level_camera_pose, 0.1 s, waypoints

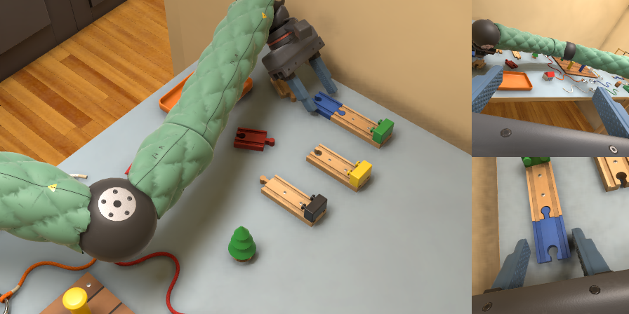R 134 878 865, 53 71 -47, -66 -1 -75, 53. L -263 635 1186, 33 7 -94, -92 -20 -34, 110. Camera 900, -2 77 63, 100 3 0
R534719466553571453434499425053 L434659547533507406408480466110

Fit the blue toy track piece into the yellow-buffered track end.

R533721466
